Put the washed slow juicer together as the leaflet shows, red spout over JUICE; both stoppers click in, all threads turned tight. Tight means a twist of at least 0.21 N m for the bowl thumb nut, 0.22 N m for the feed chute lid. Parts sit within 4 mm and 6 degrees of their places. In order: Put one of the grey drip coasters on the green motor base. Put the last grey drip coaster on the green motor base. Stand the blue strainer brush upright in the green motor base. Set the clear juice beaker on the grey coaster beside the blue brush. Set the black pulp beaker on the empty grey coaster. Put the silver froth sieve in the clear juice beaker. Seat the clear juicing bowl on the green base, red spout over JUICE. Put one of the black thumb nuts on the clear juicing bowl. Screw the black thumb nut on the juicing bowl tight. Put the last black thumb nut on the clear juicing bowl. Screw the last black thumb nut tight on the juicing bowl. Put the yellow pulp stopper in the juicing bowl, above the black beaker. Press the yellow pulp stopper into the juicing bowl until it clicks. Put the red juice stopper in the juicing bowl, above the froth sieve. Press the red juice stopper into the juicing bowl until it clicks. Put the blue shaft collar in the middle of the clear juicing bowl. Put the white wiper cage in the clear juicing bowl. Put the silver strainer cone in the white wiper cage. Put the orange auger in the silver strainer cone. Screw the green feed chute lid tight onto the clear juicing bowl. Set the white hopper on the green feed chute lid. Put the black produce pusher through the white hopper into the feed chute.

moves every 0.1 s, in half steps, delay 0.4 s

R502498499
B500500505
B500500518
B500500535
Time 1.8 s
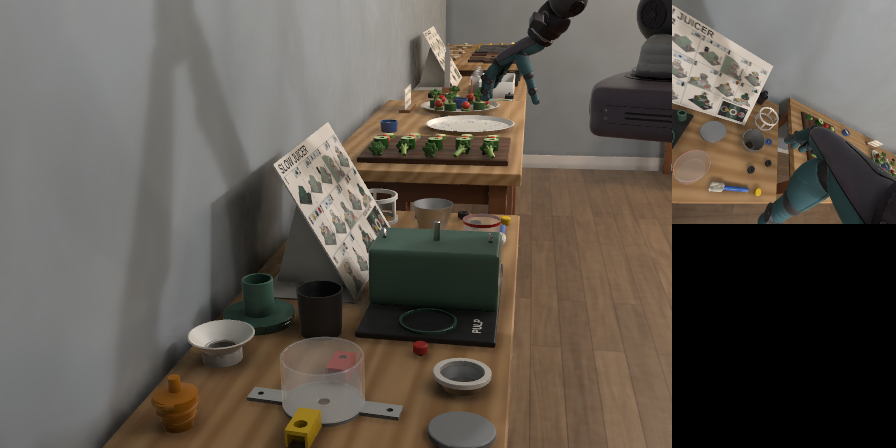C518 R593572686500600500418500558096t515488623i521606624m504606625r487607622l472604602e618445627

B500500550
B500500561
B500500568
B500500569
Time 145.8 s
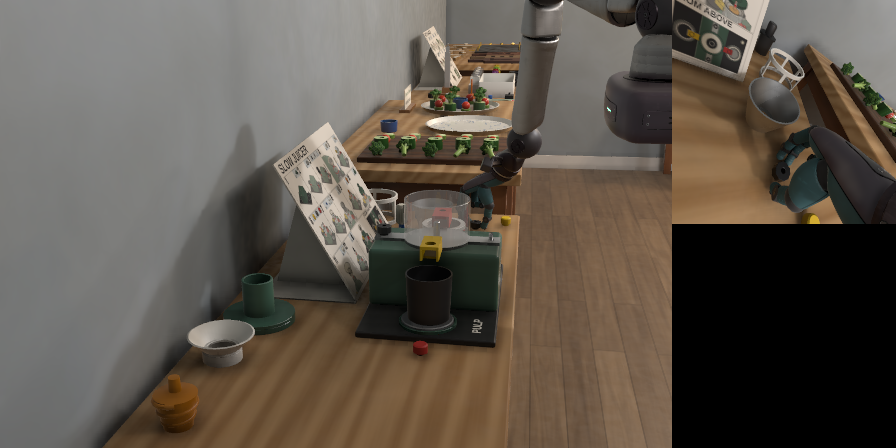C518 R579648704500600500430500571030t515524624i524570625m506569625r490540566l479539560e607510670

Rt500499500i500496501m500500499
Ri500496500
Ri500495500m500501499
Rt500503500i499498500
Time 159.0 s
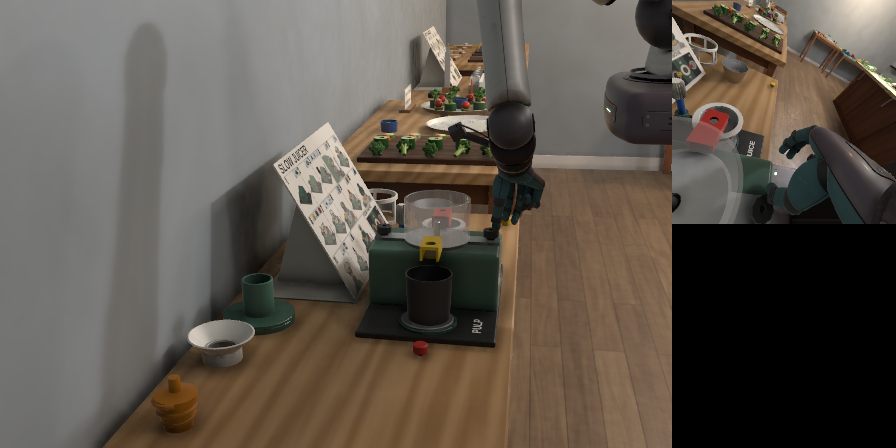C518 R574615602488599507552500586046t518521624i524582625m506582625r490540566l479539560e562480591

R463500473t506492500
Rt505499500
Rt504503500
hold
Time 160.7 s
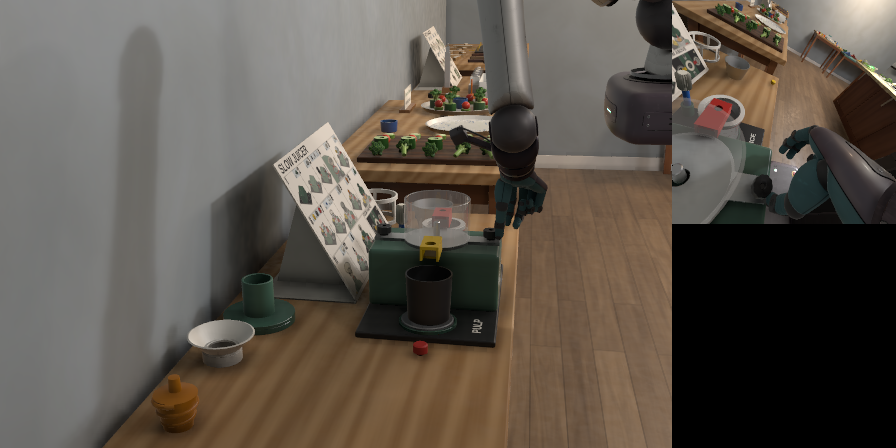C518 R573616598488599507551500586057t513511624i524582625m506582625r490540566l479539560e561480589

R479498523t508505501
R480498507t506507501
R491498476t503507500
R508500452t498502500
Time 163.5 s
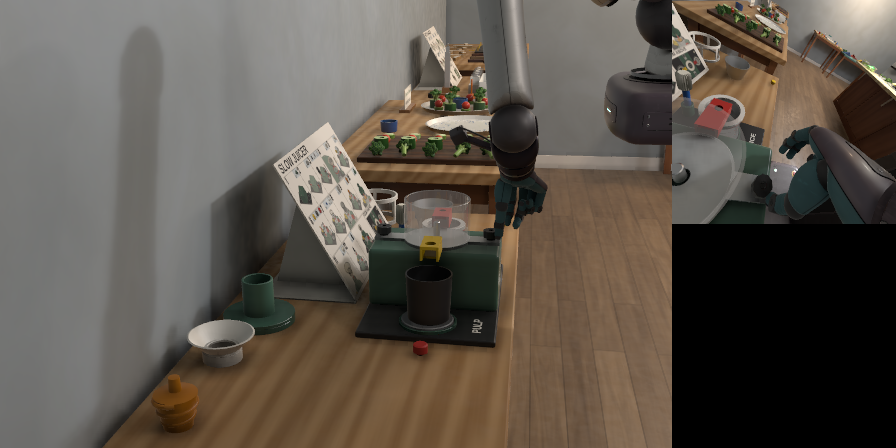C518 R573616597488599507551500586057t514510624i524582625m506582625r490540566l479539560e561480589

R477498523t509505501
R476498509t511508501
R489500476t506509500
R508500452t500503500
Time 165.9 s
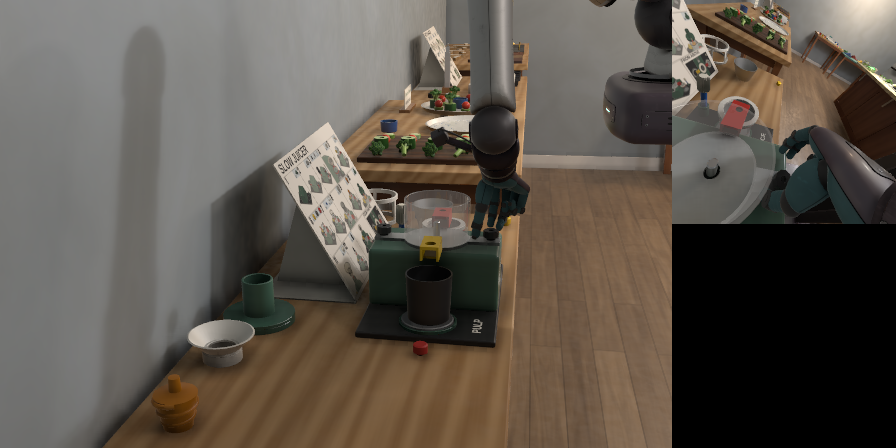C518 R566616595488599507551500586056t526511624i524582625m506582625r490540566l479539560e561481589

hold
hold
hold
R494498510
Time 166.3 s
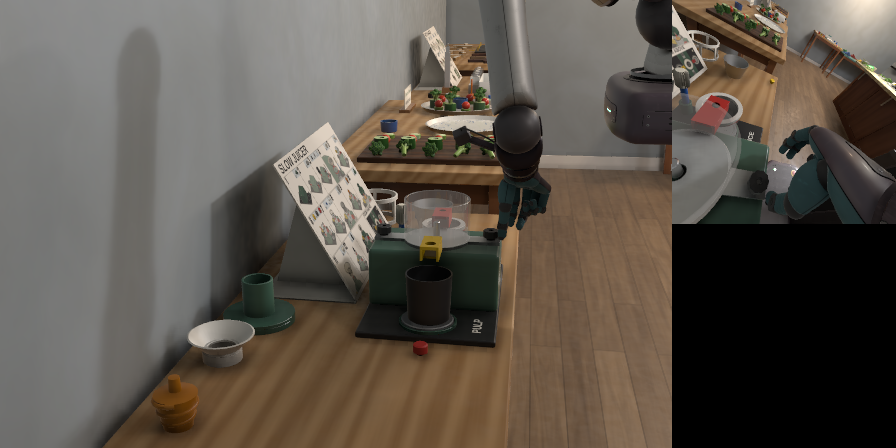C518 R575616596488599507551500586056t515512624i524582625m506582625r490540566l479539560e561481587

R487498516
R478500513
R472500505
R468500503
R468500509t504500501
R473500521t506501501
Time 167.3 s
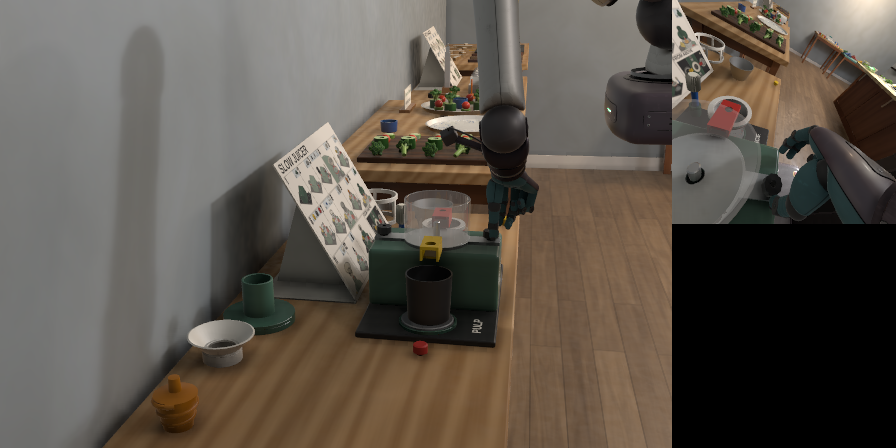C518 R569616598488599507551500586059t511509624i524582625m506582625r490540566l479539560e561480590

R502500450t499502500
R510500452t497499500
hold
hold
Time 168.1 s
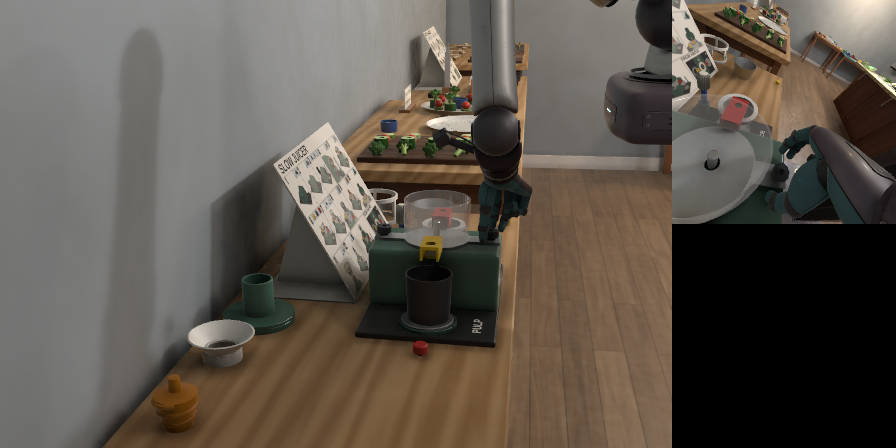C518 R566616593488599507551500586055t516512625i524582625m506582625r490540566l479539560e561481589

R500500502498464492500i500495500m500495500
R500500502498458490500t500504500i500495500m500495500e503494480
R502500504498454490500t499504500i500495500m500495500
R502500502498452490500t499504500i500495500m500495500
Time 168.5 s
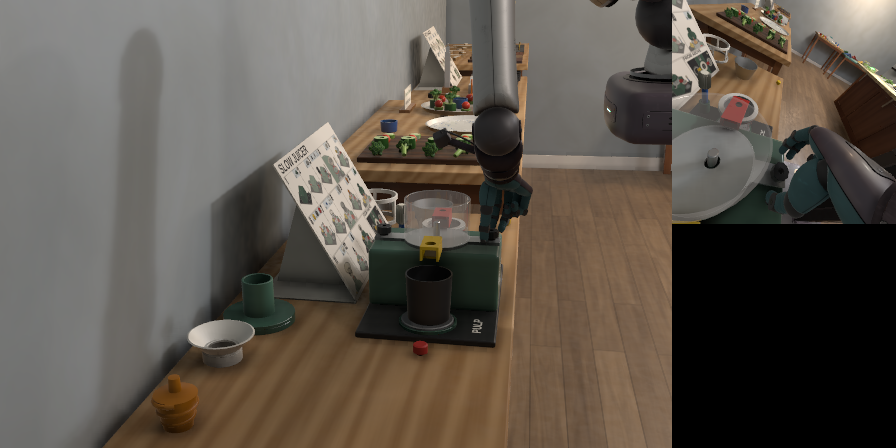C518 R566616593489599507549500587051t515513625i524580625m506580625r490540566l479539560e561481588

R500500502498452490500t500504500i500496500m500495500
R500500502498452488500t500504500i500496500m500495500
R500500502498456490500t500505500i500496500m500495500
R502500502498462492500t500505500i500496500m500495500
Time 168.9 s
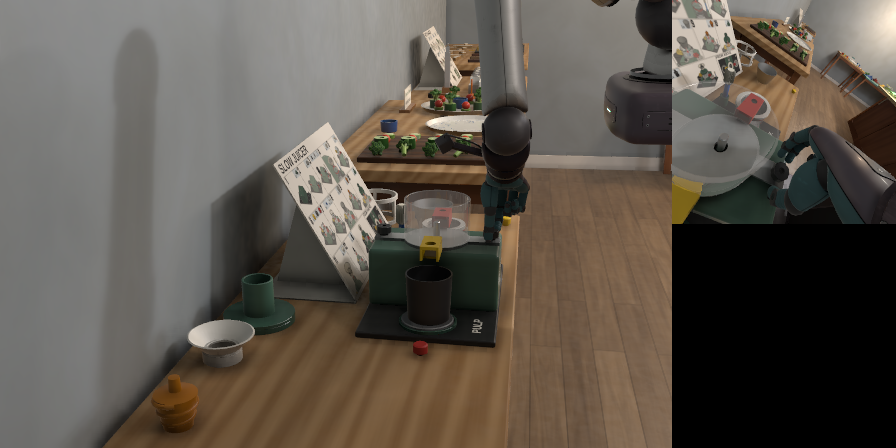C518 R566616593493600503527499596040t515519625i524574625m506573625r490540566l479539560e561480586

R502500502498476494500t500505500i500496500m500495500
Rt500505500i500496500m500495500
Rt500505500i500496500m500494500
R502498502500504500500t500500499i500496500m500500499
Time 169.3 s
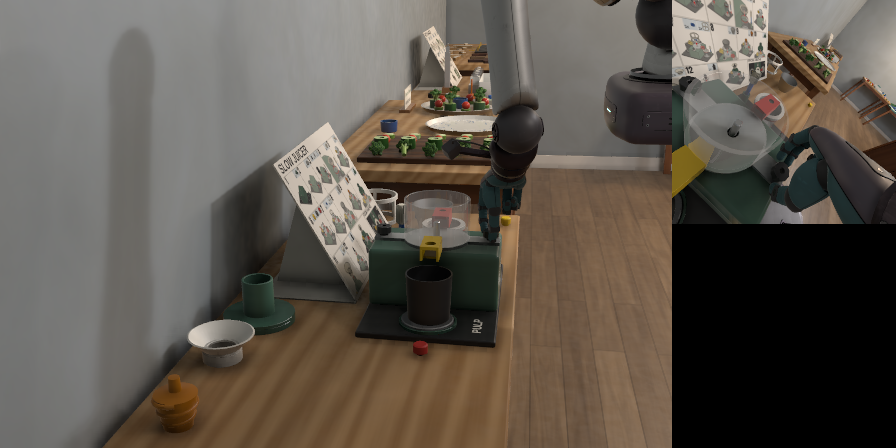C518 R566616593498600501502499600030t515523625i524569625m506567625r490540566l479539560e562480584

R502498500500536502500t500500499i500495500
R502500500500572502500t500509498i500498499m500495498l500500499
R502500500500602500500t502519495i499494498m500489497r500500497l500500497
R502500500500614500500t502523494i498492497m499487496l501500497
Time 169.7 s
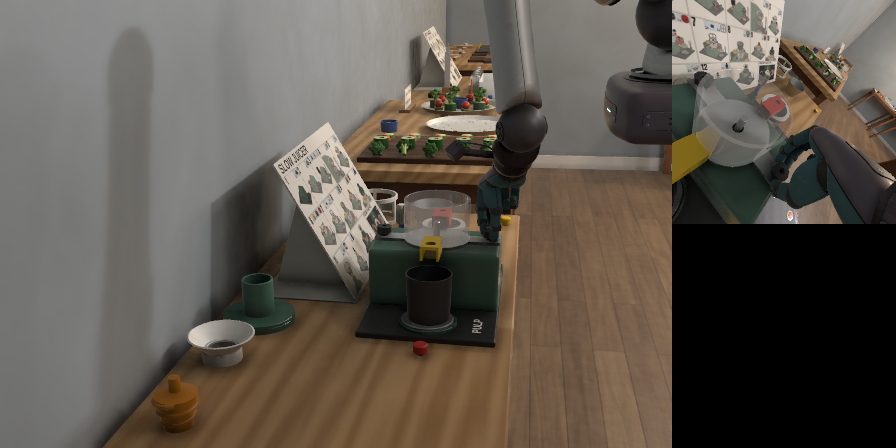C518 R566616593500600500494500600022t515527625i524564625m506563626r490540566l479539560e562479583

R504500500498620498500t504522493i498492497m499486494r500500497
R506500500498614500500t507524492i498492497m499484493r500500497l501501497
R506498498498584500500t511526491i498491497m499482492
R506498498498548500500t513527490i498491497r500500497
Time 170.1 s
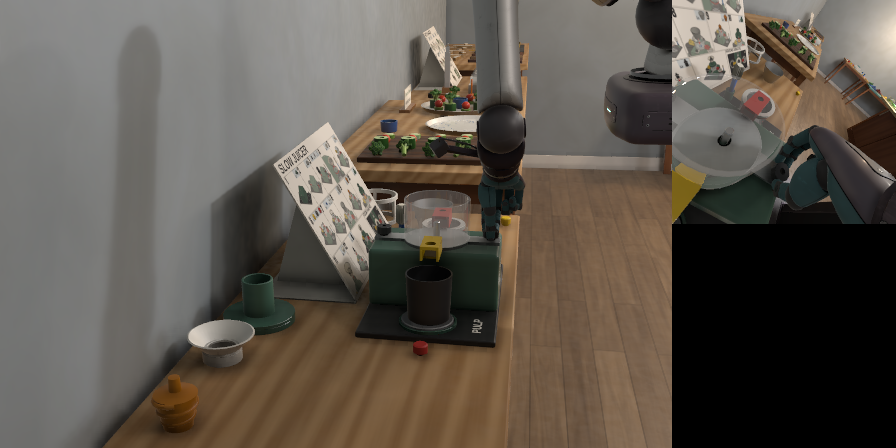C518 R566616594499600501531500595019t513529624i524562625m507564626r490540565l478539558e561480588

Rt514527490m498481492r500500497l500500498
Rt515527490i497491497l500500498
Rt516527490r500501497l500500498
hold
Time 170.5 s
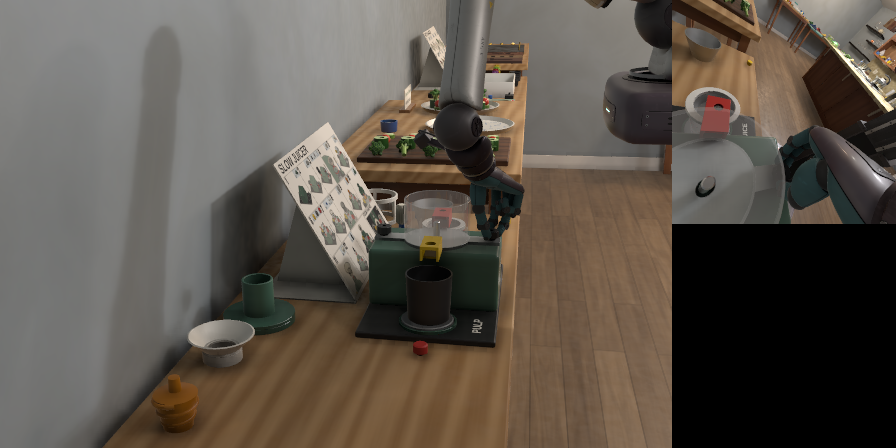C518 R565616594499600500577500563017t507530623i524560624m507565626r490540561l479540555e561483601

Rt509514496i498495498m501491496r500500499
Rt499500500i500499500m501500500r500499501l500500501
Rt499498500i500502500m500502500
Rt500496500i500504500m499504500
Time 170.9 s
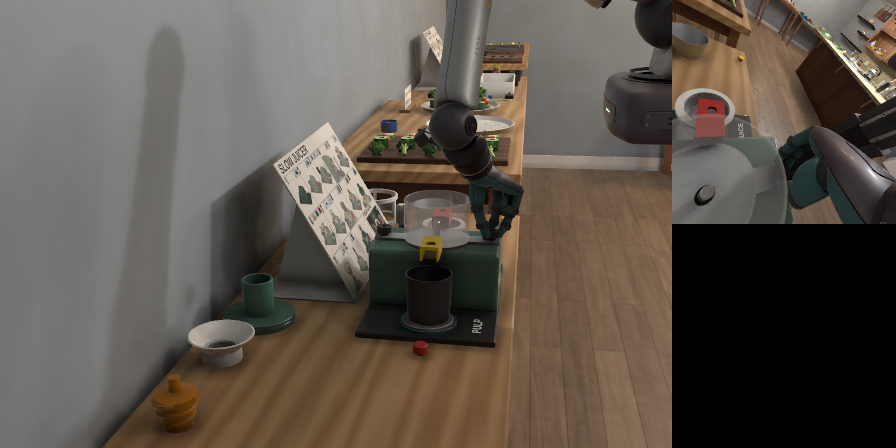C518 R565616594500600500580500560016t508531623i525561625m505564626r490540558l479540553e561483603

Rt503494500i500508500m499506499r500500502l500500502
R502500500500500500500t505494500i499507500m500505499
Rt506497501m501502500r500501504
Ri499502501m501500500r500500504l500500502
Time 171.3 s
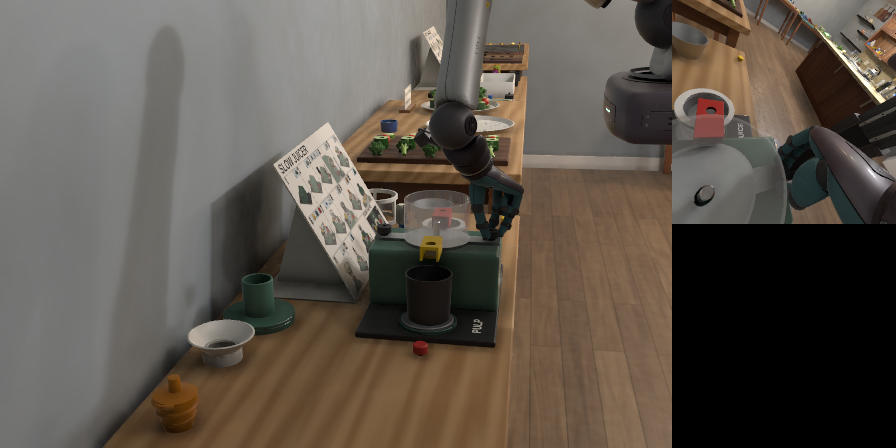C518 R566616594500600500580500559021t507529624i526563625m505566626r490540559l478540553e561483603

R502498502500480500500m501499500r500500504
R502498502500444500500t502501500i499499500
R502498500500410500500r500500502l500500502
R504498500500390500500t501500500
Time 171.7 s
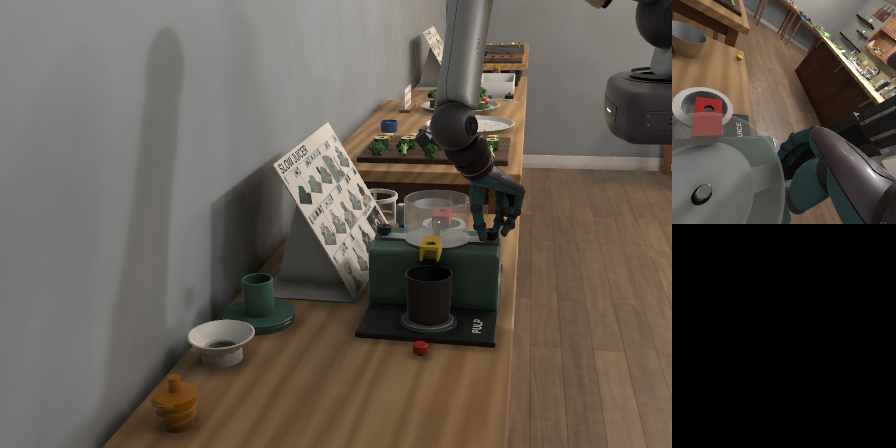C518 R566616593500600500581500559032t513523624i525570625m505571626r490540562l478540555e561483603

R502500500500384500500
R502498502500382500500l501499502
R502498500500400500500
R504498498500436500500
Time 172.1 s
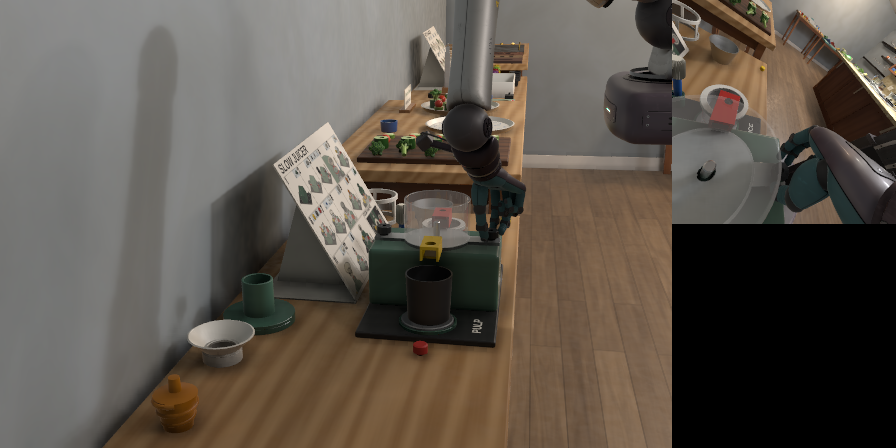C518 R566616594500600500559500581031t515524624i524570625m506570625r490540565l478540557e561482598

hold
R502500502500490502500
hold
hold
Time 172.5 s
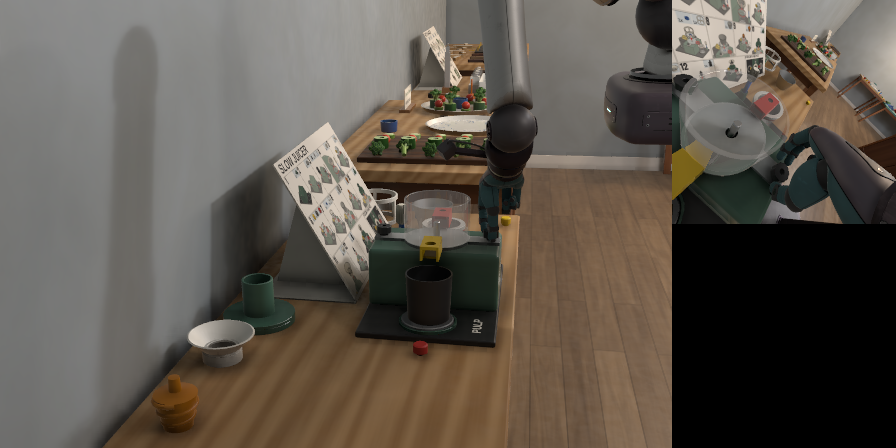C518 R566616594501600500502500600031t515524624i523570625m506570625r490540566l479539559e562480586

R502498500
hold
hold
Rt500505500i500496500m500495500
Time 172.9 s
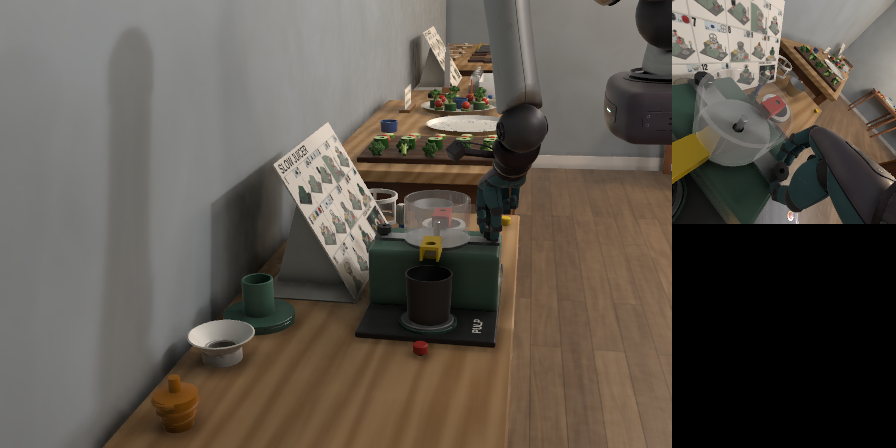C518 R566616593500600500493500600031t515524624i523570625m506570625r490540566l479539559e562479583

hold
Rt500505500i500496500m500495500
Rt500505500i500496500m500494500
Rt500501500i500499500m500499500
Rt501511497i499495499m500495498r500501499l500500499
Rt502521493i499491497m500490495r500500497l500500497
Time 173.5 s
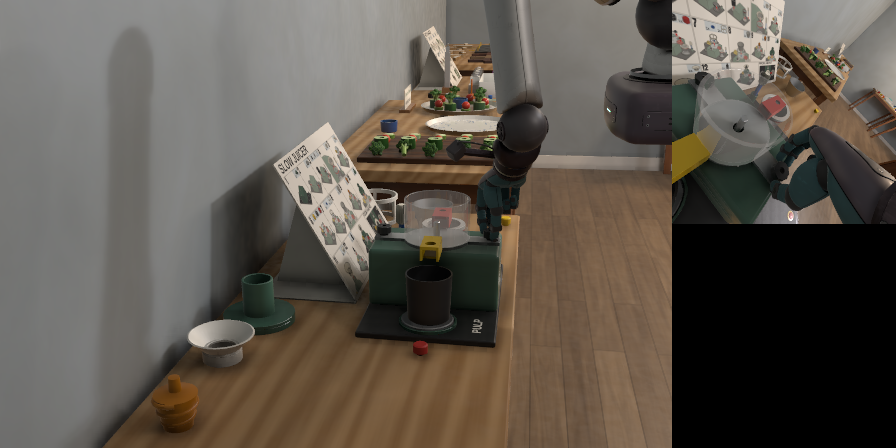C518 R566616593500600500494500600025t515527624i524567625m506566626r490540566l479539559e562479583

Rt503528489i498487495m499486493l501500497
R502500502500520500500t503526490r500500497
R502498504500556500500t503527490i498486496m499486494r500500497l501501497
R502498504500590500500t503524491i498487496m500487495
R502498504500610500500t505527490i498486496m500486495r500500497
R504498502500618500500t508528489i498488496r500500497l500500498
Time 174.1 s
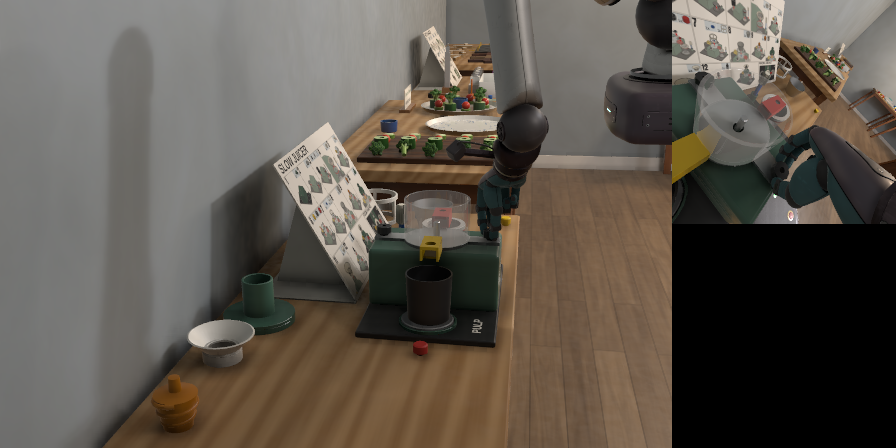C518 R566616593500600500494500600019t515530624i524565625m506564625r491540563l479539557e562479583

R506498500500620500500t512527490m500486494l500500498
R506498500498602498500t515527490m500485493r499501498
R504498498498566498500t518527490m499484493l500501499
R502498500t520526490r499501499l500501499
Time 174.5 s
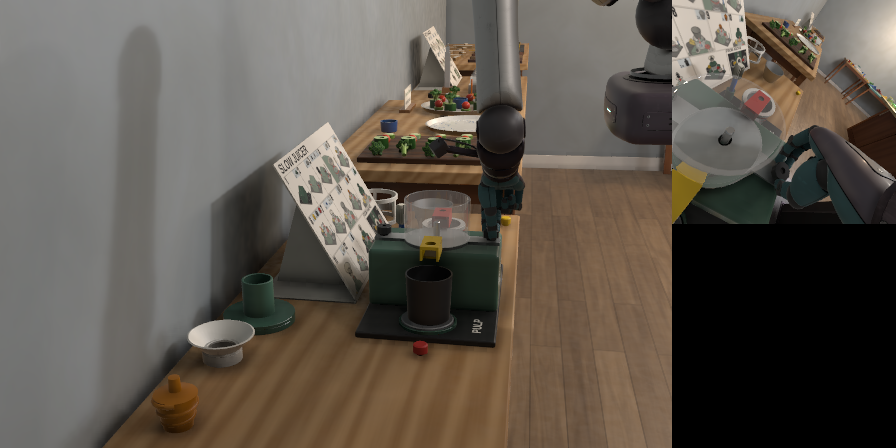C518 R565616593499600500531500595017t509531624i524562625m506564625r491540560l479540554e561480590

Rt522527490r500501499
hold
Rt524527489i496489496r500501499l500501499
Rt517521493i497491497m500489495
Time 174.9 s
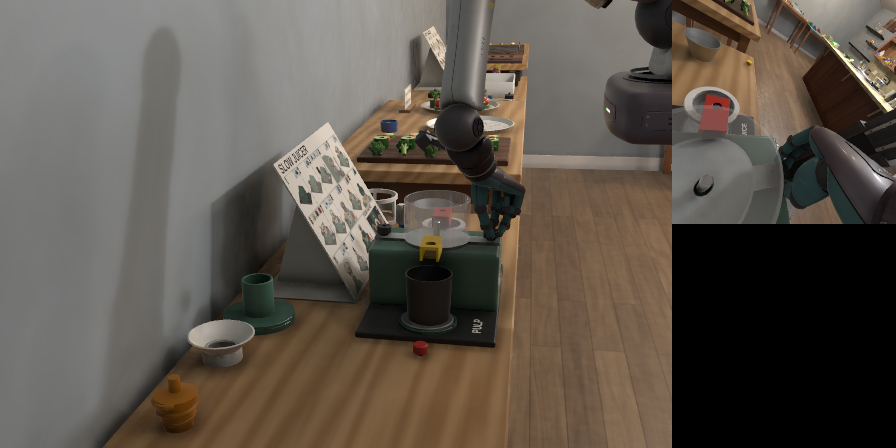C518 R566616594500600501577500564015t503533622i525561624m506563625r490541558l479540552e561483601

Rt506507499i499497499m500496499
Rt499499500i500501500m500501500r500499501l500499501
Rt500497500i500503500m500503500
Rt501495500i500505500m500505500
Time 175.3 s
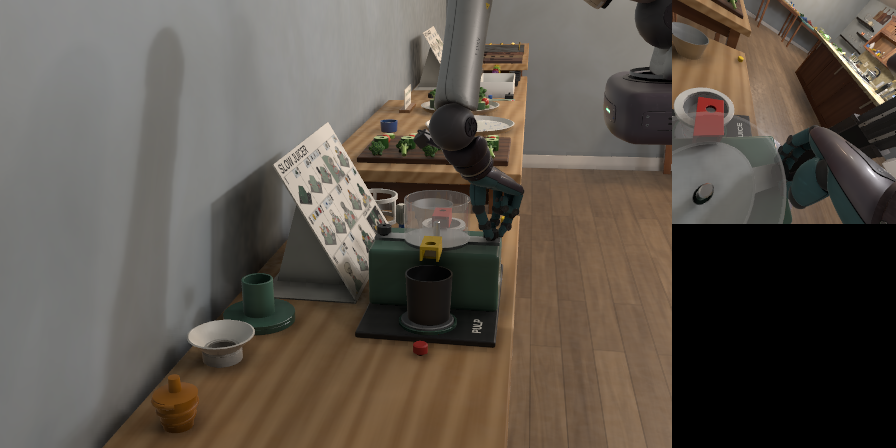C518 R566616593500600500580499560015t505532623i525561624m505563625r490541557l479541552e561484603

Rt507492501i499508500m500507500r500500503l500500502
Rt509493501i498508500m501504500r500499504l500499503
Rt508496501i498503501
R502496502t505500501r500500505l501498503
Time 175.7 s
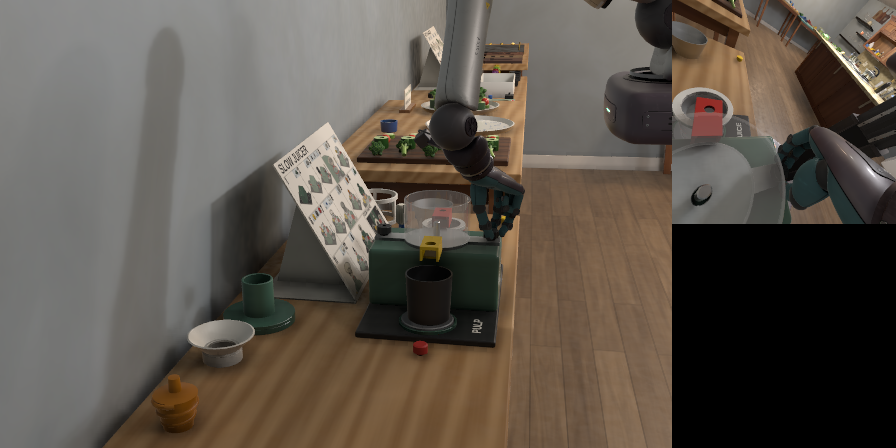C518 R566616593501600500580499560020t503530623i526564625m505565625r490541557l478541552e561483603

R502484502500490502500t503501501l501499503
R502470502500478502500t502501500r500501503l501499503
R502458500500470500500r500500502e519460477
R504454500500470500500r500500502l500500502
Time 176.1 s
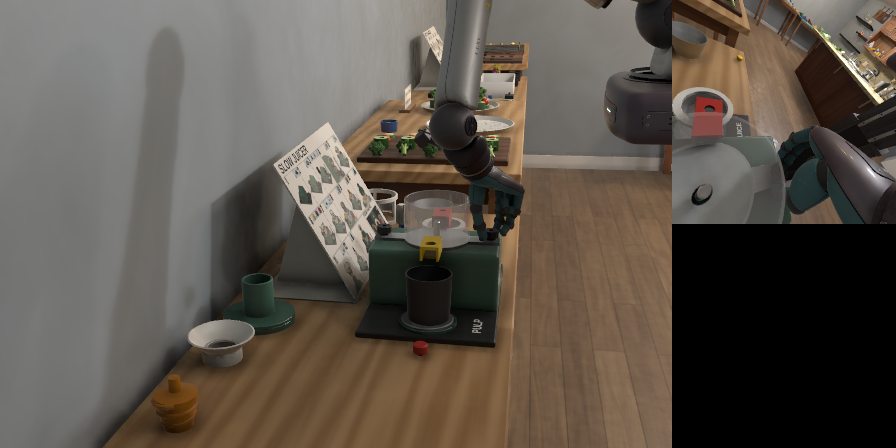C518 R566616593500600500580500560033t512523624i524571625m506570625r490540561l478540555e561483603

R502464502500478500500
hold
hold
hold
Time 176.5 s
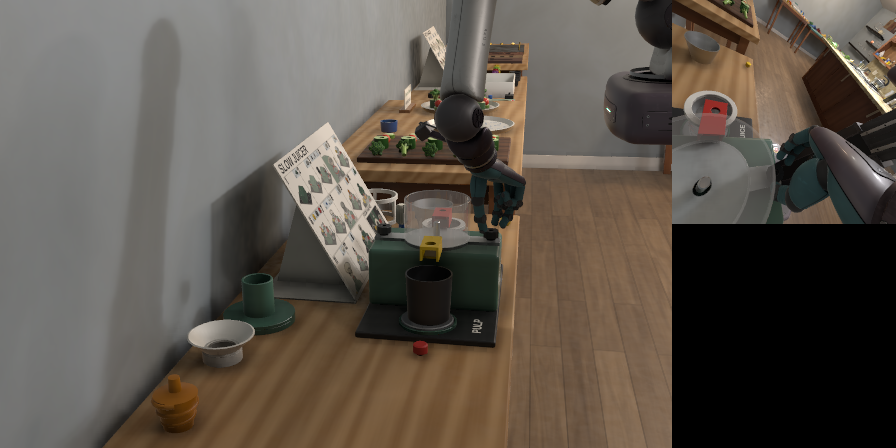C518 R566612593500600500573500568031t514524624i524570626m506570625r490540565l479538558e562480601

hold
Rt501499500i500502500m500499500
Rt500491502i498510502m500491494
Rt500479502i496523502m499481479
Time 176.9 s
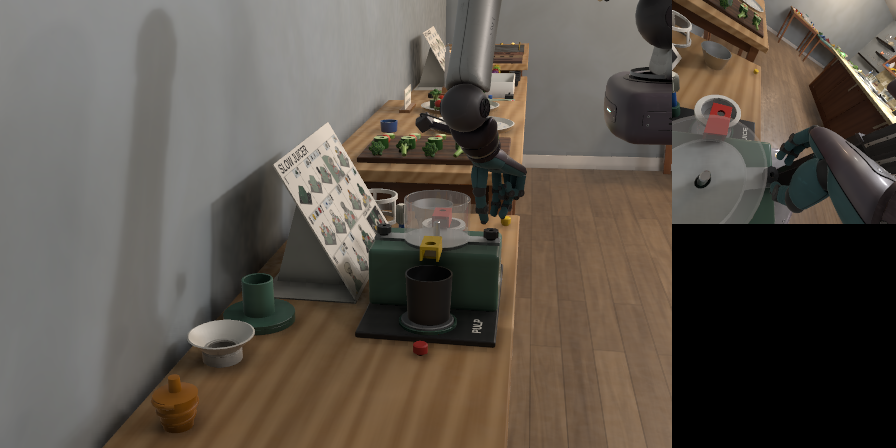C518 R566608593500600500568500573031t514524624i524570626m506570625r490540566l478539559e565475600

Rt500470500i494530499m500475460
Rt500473497i494525496m500484459
Ri495513496m501495475
Rt500492498i497505498m501498490
Rm500499495
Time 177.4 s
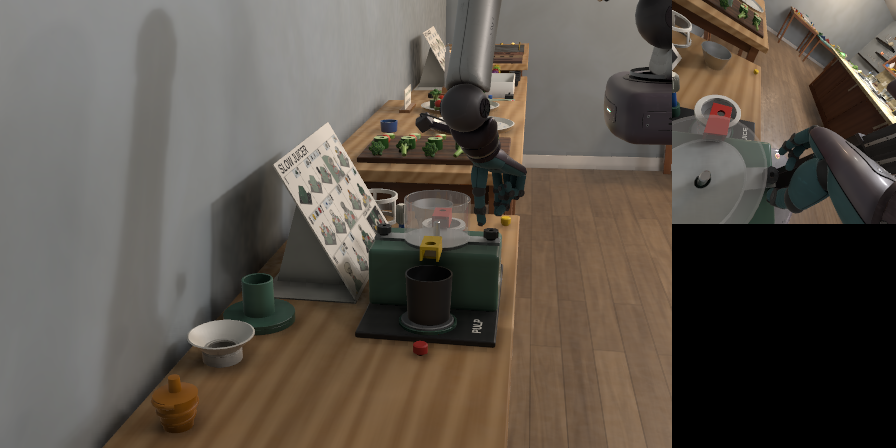C518 R566608593500600500568500573046t514510626i521587628m505555612r490540566l478539559e565475600

hold
hold
R504464500t501512502i500489502
R504428504t501516502
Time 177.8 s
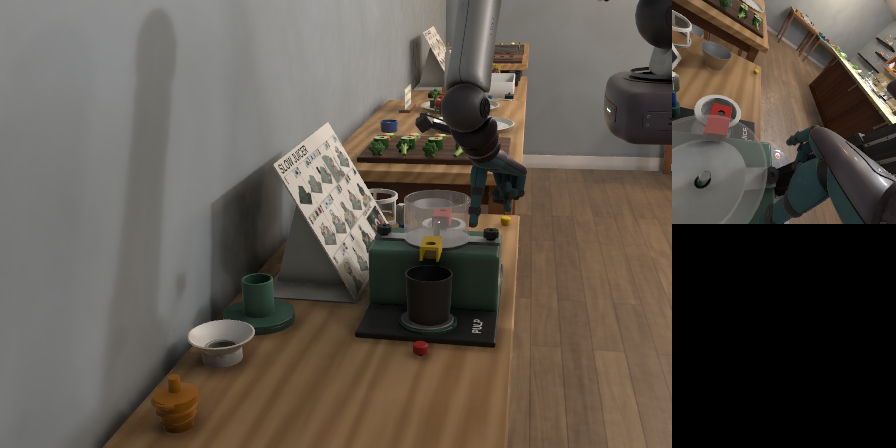C518 R566608593500600500568500573071t515488623i515605624m506544578r490540566l478539559e565475600

R509398522500502500500t500515501i500485501
R515396546500504500500t500510500i500489500
R525434581500508500500t500510500i500489500
R531480607500510500500t500512500i500489500
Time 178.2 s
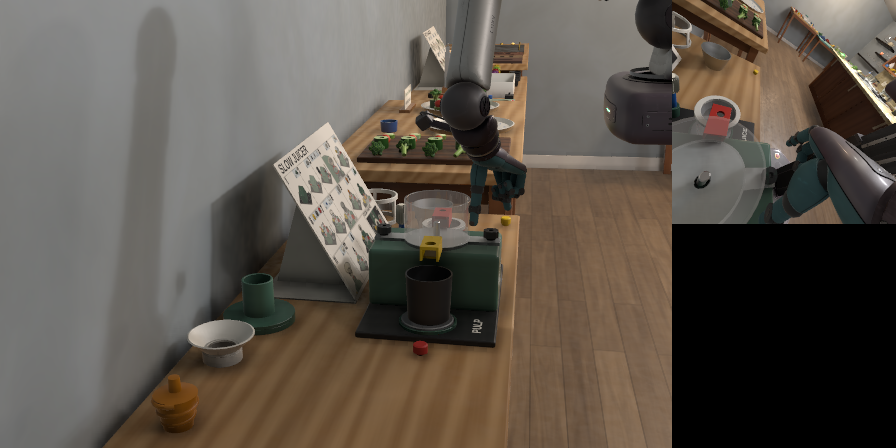C518 R566606593500600500568500573063t515494624i515600625m506543575r490540566l478539559e565475600

R536522625500512500500t500511500i500489500
R536542629500512500500t500504500i500494500
R540552631500512500500t501511498i501487498m500500498r500500499l500501499
R540554629500512500500t500501500i500497500m500501500r499500500l501500500
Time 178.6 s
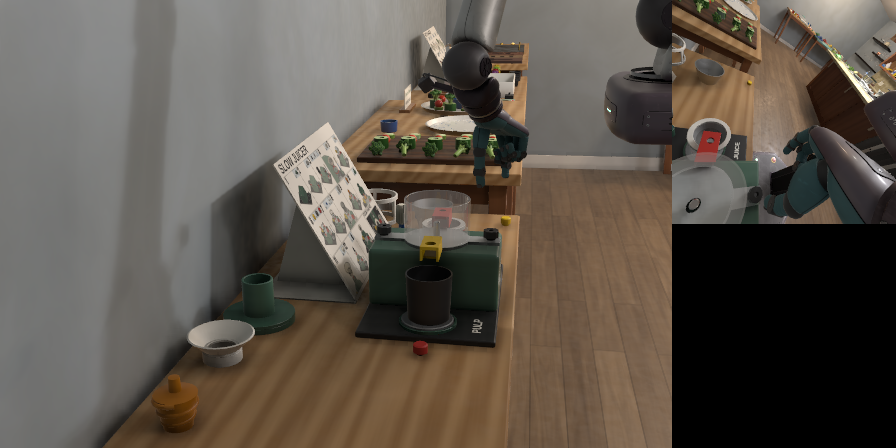C518 R568592601500600500570500572040t515509625i515585626m506543575r490540566l478539559e577462605

R540556629500512500500t499502500r499500500
R538556629502512500500t500515497i501485497m500500499r500500499l500500499e494542562
R538556629502512500500t499500500i499501500m500500501r501500500l500500501e496544562
R538556629502512500500t500498500l500500501
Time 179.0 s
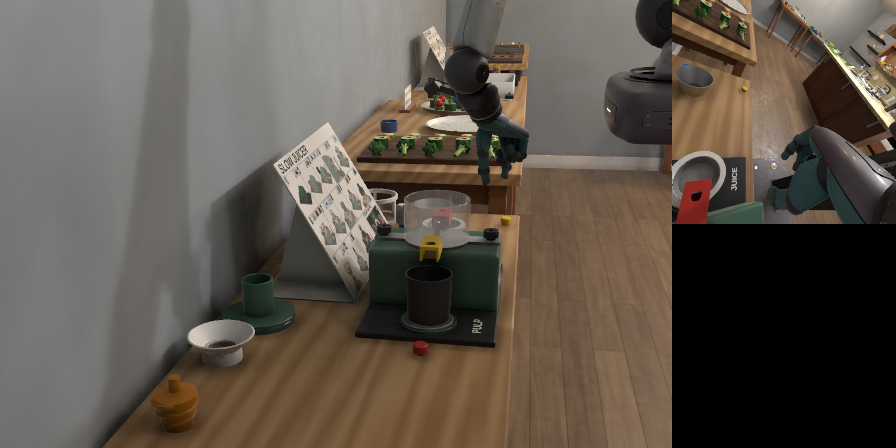C518 R573598622500600500575500567022t516520624i516572625m506543573r490540566l478539559e579463614

R540556629502512500500m500500501r500500501
R540556629500512500500
R540556629500512500500
R538556629500512500500
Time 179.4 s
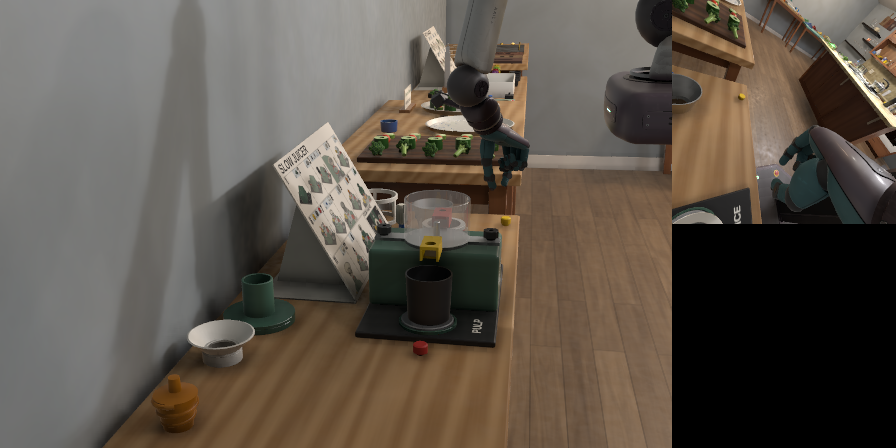C518 R579608642500600500579500561014t515526624i516567625m506543574r490540566l479539559e579470625

R538556629502512502500
R538556629502512502500
R538556627502512500500
R538556627502512500500
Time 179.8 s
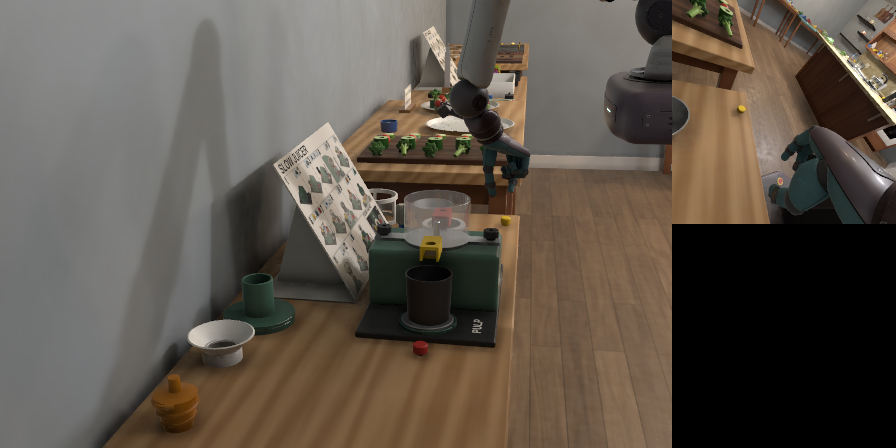C518 R585617663501600499583500556023t515520624i515574625m506543574r490540566l479539560e580478637

R538556627500512500500e538576565
R538554625500512500500
R536550615500512500500
R531542597502510502500
